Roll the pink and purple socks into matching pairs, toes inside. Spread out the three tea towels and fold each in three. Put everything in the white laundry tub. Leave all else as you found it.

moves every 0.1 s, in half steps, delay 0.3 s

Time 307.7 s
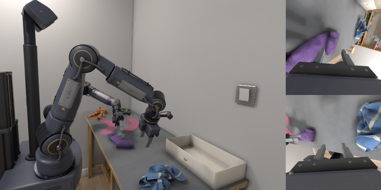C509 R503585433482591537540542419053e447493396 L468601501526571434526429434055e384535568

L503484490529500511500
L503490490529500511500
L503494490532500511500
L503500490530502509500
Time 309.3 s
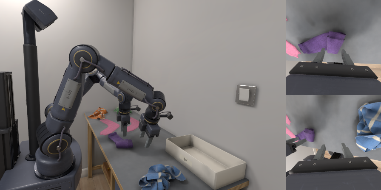C509 R503585433482591537540542419053e447493396 L472599489496599513531514406055e418511527

hold
hold
L505506489504508501500
L514516478509516501500
L516528475510522503500
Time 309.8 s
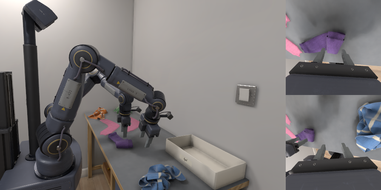C509 R503585433482591537540542419053e447493396 L472599488495598517531517406055e420512525

L514538481512526504500
L509548491510520503500e535530483
L503552502506512499500
L497550510
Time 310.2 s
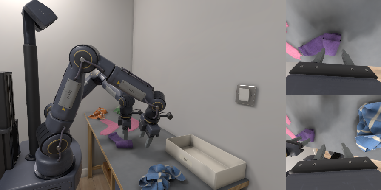C509 R503585433482591537540542419053e447493396 L475604484495597523518524405055e427516519

L495540514
L496524509
hold
hold
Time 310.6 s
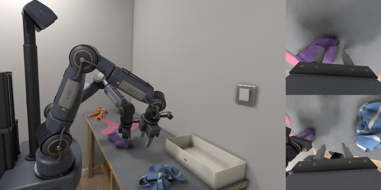C509 R503585433482591537540542419053e447493396 L476615485497596528511528405055e432521519

hold
L498500503500500500460
L497500508500500500460
L497502510500500500460
L497502510
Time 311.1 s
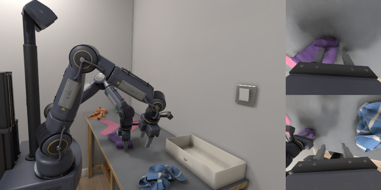C509 R503585433482591537540542419053e447493396 L476617485497596527511528404055e432521519

L497502510500500500460
L497502508500500500490
L498504506500500500490
L496504505500500500495
